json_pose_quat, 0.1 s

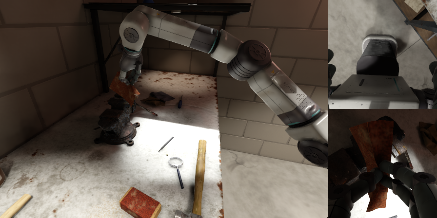R 516 -816 256, -4 -51 -86, -94 -27 21, 0, tips 0 -8 146, 12 4 147, -12 4 147. L 415 -21 372, 0 0 -100, 0 -100 0, 126, tips 0 75 145, 12 -74 147, -12 -74 147. Camera 725 -179 486, -45 -75 -48, -86 50 3
{"right": {"position": [0.516, -0.816, 0.256], "rotation": [0.230, 0.784, -0.560, 0.136], "gripper": 0.000, "thumb": [0.000, -0.008, 0.146], "index": [0.012, 0.004, 0.147], "middle": [-0.012, 0.004, 0.147]}, "left": {"position": [0.415, -0.021, 0.372], "rotation": [0.001, -1.000, 0.000, 0.001], "gripper": 0.126, "thumb": [0.000, 0.075, 0.145], "index": [0.012, -0.074, 0.147], "middle": [-0.012, -0.074, 0.147]}}

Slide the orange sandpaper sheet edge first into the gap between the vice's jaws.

{"right": {"position": [0.505, -0.845, 0.263], "rotation": [0.263, 0.817, -0.497, 0.126], "thumb": [0.000, 0.004, 0.141], "index": [0.012, -0.002, 0.144], "middle": [-0.012, -0.004, 0.144]}, "left": {"rotation": [0.000, -1.000, 0.000, 0.001]}}
